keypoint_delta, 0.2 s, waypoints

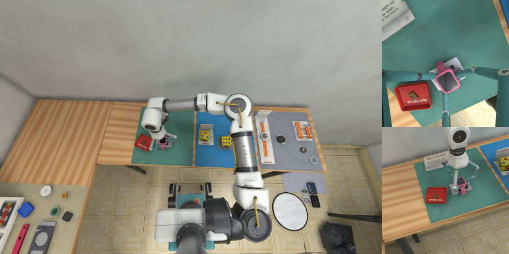R -171 900 300, -1 100 0, 46 0 -89, 46, tips 0 -29 171, 26 15 171, -25 15 171. Camera 917, 0 92 40, 100 0 0

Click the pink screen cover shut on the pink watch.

R501513500507499487493499513t500523489i471483486m527484486
